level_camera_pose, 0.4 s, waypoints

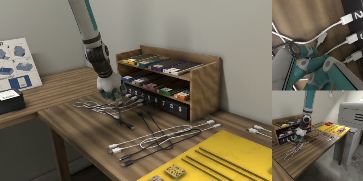R -114 420 1061, 17 90 40, 83 9 -56, 12, tips 0 -15 145, -21 7 91, 8 11 147, 14 4 116, 11 -7 116. Base. Camera 459, -2 34 94, 100 7 0
R472605515517590540583509444012t500500500i500500500m500500500r500500500l500500500 B500500500

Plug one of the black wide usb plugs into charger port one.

R472610518516590541583510445010t500502499i500499502m501500500r499495497l502504496
